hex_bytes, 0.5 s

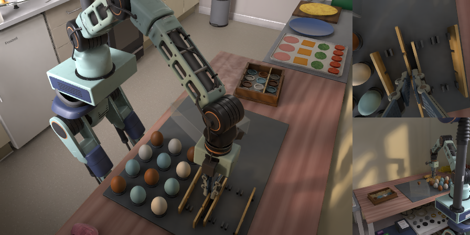R 97 669 438, -1 100 0, 87 0 -49, 8. Base. Camera 720, 0 67 74, 100 0 0

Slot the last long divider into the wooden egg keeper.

803800806800800800FE2800800800
